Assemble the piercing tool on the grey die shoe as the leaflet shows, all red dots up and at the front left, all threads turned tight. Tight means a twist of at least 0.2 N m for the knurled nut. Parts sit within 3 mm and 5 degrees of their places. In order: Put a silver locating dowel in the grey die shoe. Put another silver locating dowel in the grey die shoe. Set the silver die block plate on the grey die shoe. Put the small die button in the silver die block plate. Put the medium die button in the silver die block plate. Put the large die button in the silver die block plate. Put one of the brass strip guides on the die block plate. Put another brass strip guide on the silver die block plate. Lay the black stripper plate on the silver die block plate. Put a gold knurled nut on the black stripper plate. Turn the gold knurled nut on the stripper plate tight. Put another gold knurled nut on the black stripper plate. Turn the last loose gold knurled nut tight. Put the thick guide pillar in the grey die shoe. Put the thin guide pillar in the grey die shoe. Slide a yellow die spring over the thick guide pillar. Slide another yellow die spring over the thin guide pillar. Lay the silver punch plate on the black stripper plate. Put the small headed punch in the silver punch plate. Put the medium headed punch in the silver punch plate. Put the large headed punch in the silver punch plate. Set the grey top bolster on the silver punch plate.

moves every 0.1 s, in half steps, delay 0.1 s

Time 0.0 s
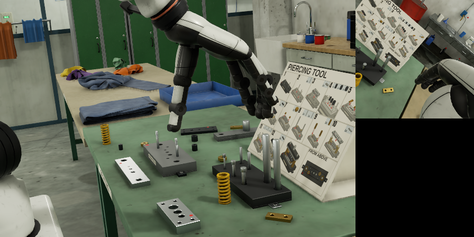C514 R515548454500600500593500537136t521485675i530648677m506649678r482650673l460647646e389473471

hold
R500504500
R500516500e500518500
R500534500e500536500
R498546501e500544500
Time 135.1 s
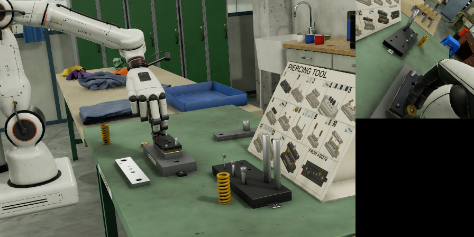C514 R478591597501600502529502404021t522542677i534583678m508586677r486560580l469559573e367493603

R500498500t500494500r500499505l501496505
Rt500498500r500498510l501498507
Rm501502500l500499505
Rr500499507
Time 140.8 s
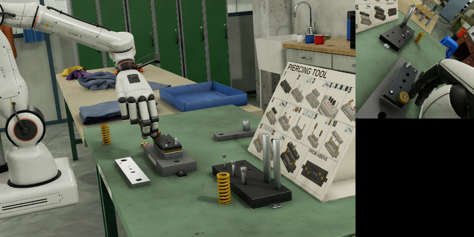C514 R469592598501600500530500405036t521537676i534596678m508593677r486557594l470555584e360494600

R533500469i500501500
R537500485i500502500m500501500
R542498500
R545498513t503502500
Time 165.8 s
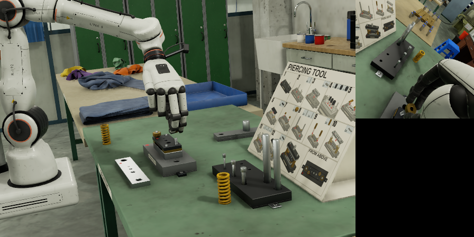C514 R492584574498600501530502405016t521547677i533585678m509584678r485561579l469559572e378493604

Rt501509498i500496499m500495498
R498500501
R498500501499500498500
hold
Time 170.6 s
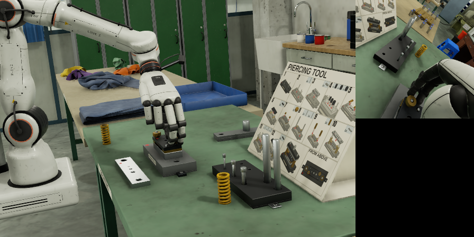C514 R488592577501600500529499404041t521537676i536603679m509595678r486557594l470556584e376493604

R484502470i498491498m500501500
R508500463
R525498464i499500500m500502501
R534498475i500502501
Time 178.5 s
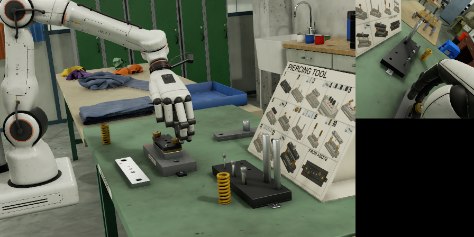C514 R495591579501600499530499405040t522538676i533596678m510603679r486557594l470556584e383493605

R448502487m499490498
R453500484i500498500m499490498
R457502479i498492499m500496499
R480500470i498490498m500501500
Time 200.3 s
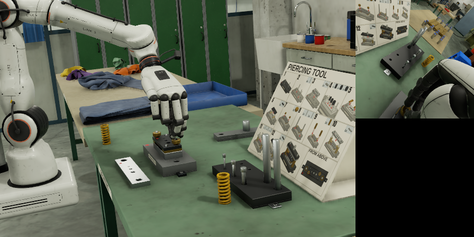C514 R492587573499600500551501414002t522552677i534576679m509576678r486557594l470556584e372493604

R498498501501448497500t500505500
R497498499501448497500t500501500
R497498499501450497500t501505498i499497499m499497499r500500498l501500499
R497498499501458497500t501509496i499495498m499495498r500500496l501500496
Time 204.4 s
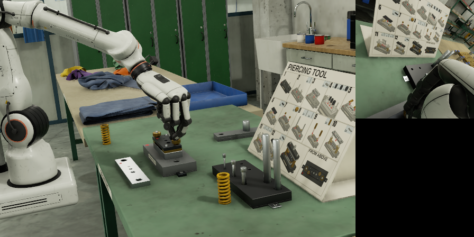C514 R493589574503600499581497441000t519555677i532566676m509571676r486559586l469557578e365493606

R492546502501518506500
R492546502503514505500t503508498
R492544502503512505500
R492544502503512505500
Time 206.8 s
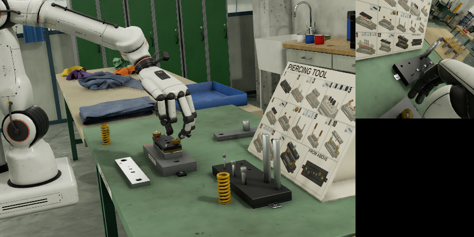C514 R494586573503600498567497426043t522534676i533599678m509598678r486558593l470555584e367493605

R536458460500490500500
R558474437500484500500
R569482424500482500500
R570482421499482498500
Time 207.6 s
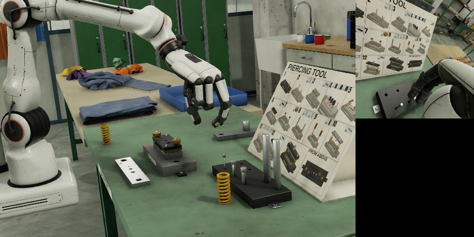C514 R517574548502600499582498443043t522534676i533599678m509598678r486557594l470555585e389494599

R569482424497482495500
R569482424498482497500
R569484424500482496500
R569486424499482494500
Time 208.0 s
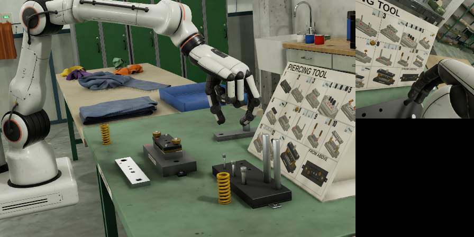C514 R532570531502600499590498456043t522534676i533599678m509598678r486557594l470555585e406501588

R557494436497484495500
R545504450498488497500
R525514471500494496500
R508522490
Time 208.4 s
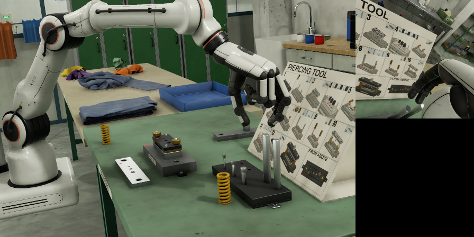C514 R545569517503600499594497467043t522534676i533599678m509598678r486557594l470555585e421512577

R500512500
hold
hold
hold
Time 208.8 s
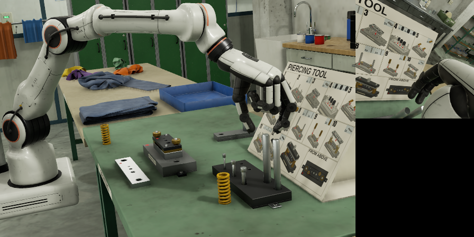C514 R547572516505600499595495468043t522534676i533599678m509599678r486557594l470555585e422513576

R497498502
hold
R497504502t500505500i500493499m500496500
R498512504
R498522504i500494500m500496500
R498526504t500504500i500496500m500496500
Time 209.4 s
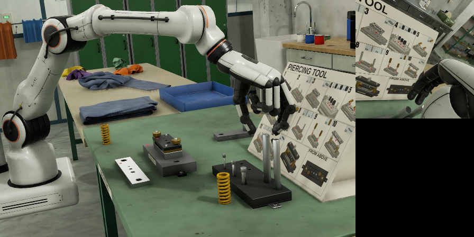C514 R546574516505600499595495468035t522538676i533594678m509595678r486557594l470555585e421512576

R498524504i500496500m500496500
R498518501t500504500i500495500m500496500
R498512501t500504500i500496500m500496500
Rt499504500i500495500m500496500
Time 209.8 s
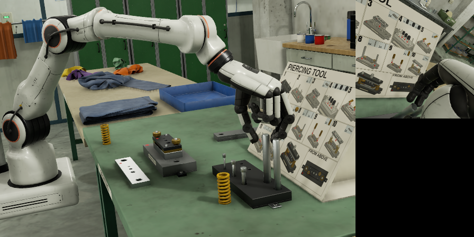C514 R547579516505600499595495468027t522542677i533588678m509591678r486557594l470555585e421512576

Rt499504500i500495500m500496500
Rt500504500i500495500m500496500
Rt500504500i500495500m500496500
Rt500504500i500495500m500495500
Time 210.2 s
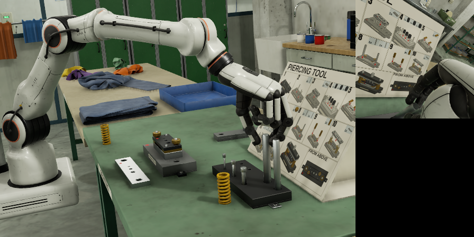C514 R547580516505600499595495468016t521547677i533582678m509586678r486557594l470555585e421512576

Rt500504500i500495500m500495500
R497496502t500499500i500500499m500495500
Rt501505499i499497499m500499499
Rt501514496i499494498m499496498r500500496l500501497
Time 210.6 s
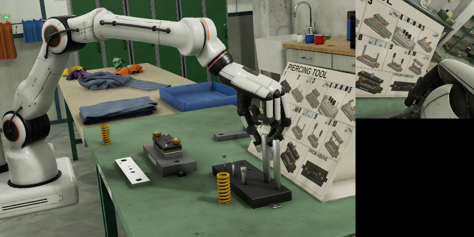C514 R547580516505600499595495468010t521548677i534579678m509581678r486557594l470555585e421512576

Rt502517495i499493498m499496497l501500496
Rt501515495m499494497r500500496l501501496
R497494502t502515495i498492497m500492496r500500496l501501496
R497484502m500492497r500500496
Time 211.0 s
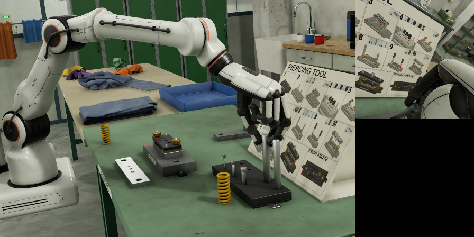C514 R547580516505600499595495468007t521552676i534578678m508582678r486557590l470556581e421512576

R497472502i498492497r500501496l500501497
R498458501t501517495i498491497m500491497r500501496l500501497
R494448506t501519494i497490497m500490496r499501496l500501497
R479444524498502501500t502520493i497490496m499490495r499501496l500501497
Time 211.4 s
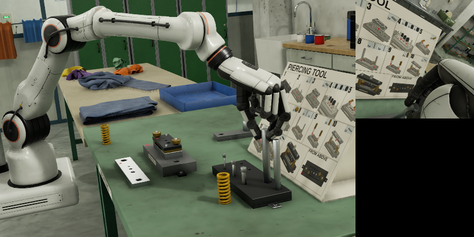C514 R547576516505600499595495468006t522552676i534577678m509581678r486558585l470558577e421512576

R463444548500504500500l500501497
R448452568500506500500i498489496r500502498
R436464580500508500500
R432472585498508501500
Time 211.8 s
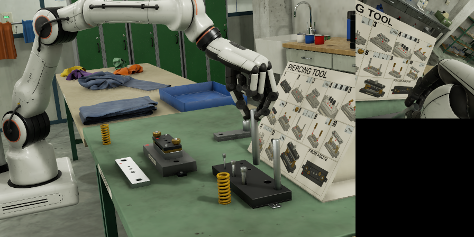C514 R540565525506600498593494465005t522552676i534577678m508581678r486559581l469559573e412505583

R433472587499508503500t501519493i497491496m500490495r499502499
R434472588502508503500
R433474587502508503500
R432478585501508502500
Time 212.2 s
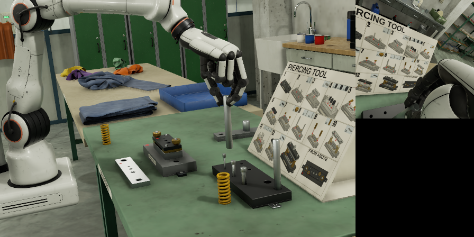C514 R525559544506600497591493459005t521552676i534576678m508581678r485561580l469559573e394496596

R431478588501510502500
R433482587502510503500
R434486588502508503500
R433490587500508504500
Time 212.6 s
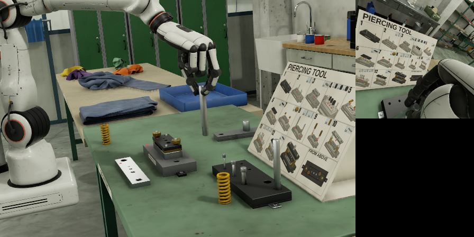C514 R511555563507600497587493452005t521552676i534576678m508581678r485561580l469559573e375493604

R433492587500508504500
R434494588502508503500
R434496588502508503500
R435500586502508503500
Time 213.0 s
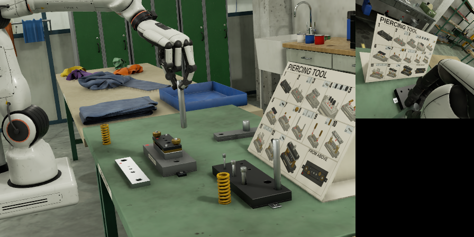C514 R496553582507600496584492446005t521553676i534576678m508581678r485561580l469559573e358494605

R435508586502508503500
R439526581503508505500
R446548569503506505500
R463564548502504503500
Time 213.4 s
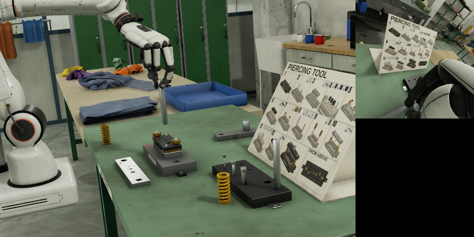C514 R482556601507600496580492440005t521553676i534576678m508581678r485561580l469559573e347497599

R480568526502502503500
R493556511
R498536504502500503500
R500516500
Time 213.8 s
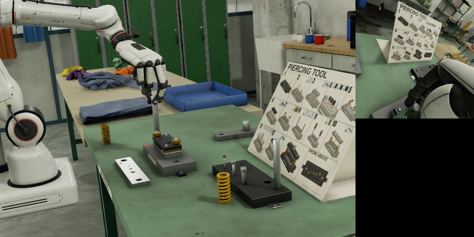C514 R477569608505600496578493438005t521553676i534576678m508581678r485561580l469559573e346498595

hold
hold
hold
hold
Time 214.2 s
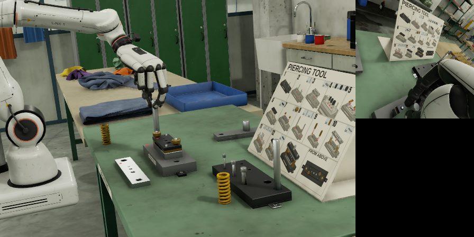C514 R477572608505600497578494438005t521553676i534576678m508581678r485561580l469559573e346498596

hold
R502498499
hold
hold
hold
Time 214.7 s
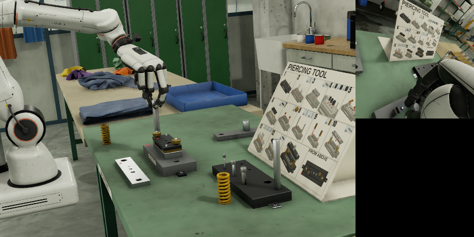C514 R477572608504600497578495438005t521553676i534576678m508581678r485561580l469559573e347497596

R500500500499500498500
R504504502498502497500
R504504502
R501504502
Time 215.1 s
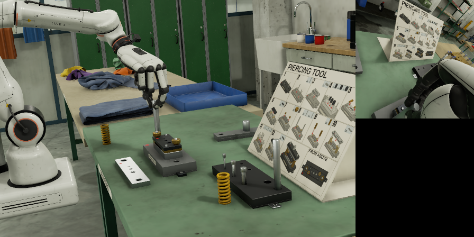C514 R477572608506600496578493438005t521553676i534576678m508581678r485561580l469559573e347497596

R500506500498500501500
R499508498
R499510498t500519494m500489495r500500499
R500508500
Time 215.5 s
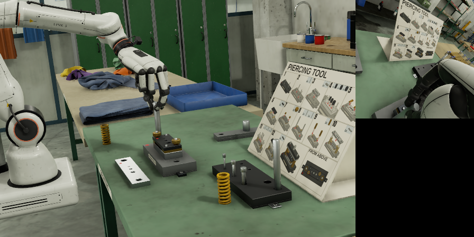C514 R478574608505600495578493437005t521553676i534576678m508581678r485561580l469559573e348497596

R500508500
R500508500
R500510500
R500508500
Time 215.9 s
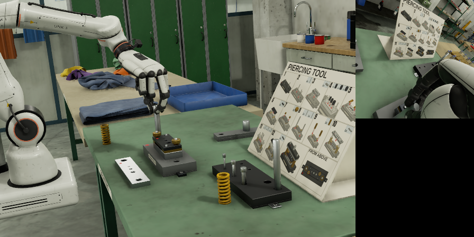C514 R478577608505600495578493437005t521552676i534576678m508581678r485561579l469559572e348497596

R499508498
R499510498
R500510500
R500508500
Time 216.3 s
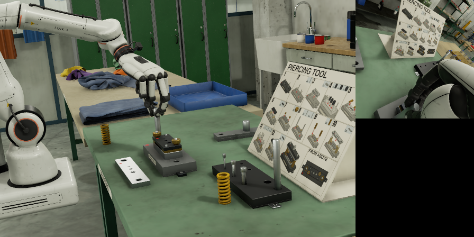C514 R478579608505600495578493437005t521552676i534576678m508581678r485561579l469559572e349497596

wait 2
R499504498t500510497i499495498m500493497
R499502498t500501500i500499500m500499500
Rt500499500i500501500m500501500
R500500500t500499500i500502500m500502500
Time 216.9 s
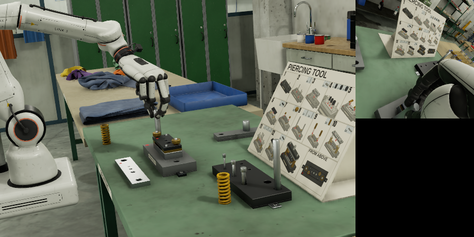C514 R478580608506600495578492438007t521551677i534577678m508582678r485561579l469559572e349497596

Rt500498500i499502500m500502500
R500496500t500498500i500503500m500502500
R500484500t500492499i501512500m500508499r500499502l500499502
R501468497t500487500i500517500m500513500r500499505l501497508
R503448493t501487500i499516500m500512500r500498505l500499506
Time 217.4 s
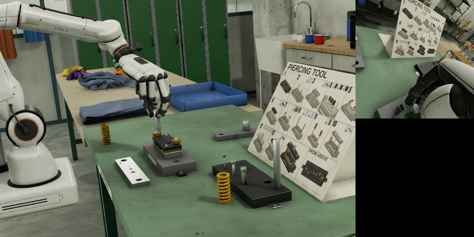C514 R478579608506600495578493437016t521548676i534582678m508587678r485561580l469559573e349497596

R508438486r500497509l501499503
R529454459i500503500r500498507l501498504
R551476430t500499500r500501505l502498504
R561492415m501500500r500500503l501499504
